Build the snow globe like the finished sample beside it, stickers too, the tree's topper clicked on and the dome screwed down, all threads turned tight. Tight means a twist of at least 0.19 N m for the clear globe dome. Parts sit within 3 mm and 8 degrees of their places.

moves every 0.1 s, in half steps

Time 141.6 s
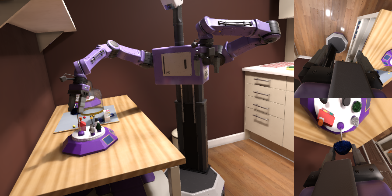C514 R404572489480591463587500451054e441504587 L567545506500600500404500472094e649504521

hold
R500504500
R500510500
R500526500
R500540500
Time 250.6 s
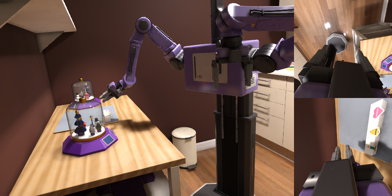C514 R416581573413549502548583530019e495476567 L566546427500600500400500510094e647504411

R560540503482474524500
R564540504478476524500
R568538508474482524500
R567540512472486522500
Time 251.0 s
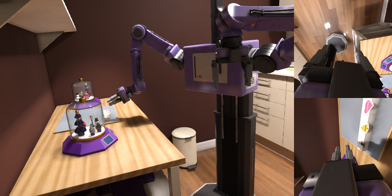C514 R427588574408535483530592524019e488484578 L566546427500600500400500510094e647504411

R565542516470492519500
R557542517468496517500
R543542516472500516500
R527536512479502512500
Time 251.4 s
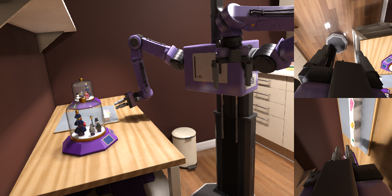C514 R435594577406524477522597511019e482497589 L566546427500600500400500510094e647504411

R513528507485502507500
R506518503
hold
hold
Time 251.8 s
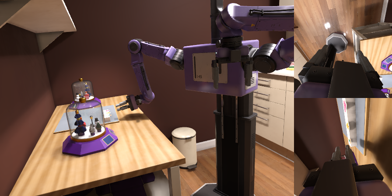C514 R437598577405519476519598505019e480504594 L566546427500600500400500510094e647504411

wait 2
R496502500
R494508497500500502500
R486520497
R478530494500500504500
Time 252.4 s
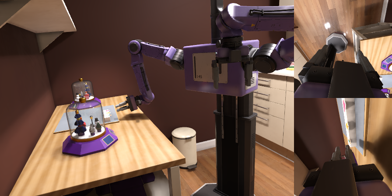C514 R437599577405519476518598504019e480506595 L566546427500600500400500510094e647504411

R468538493
R461540490
R459532490
R463522491
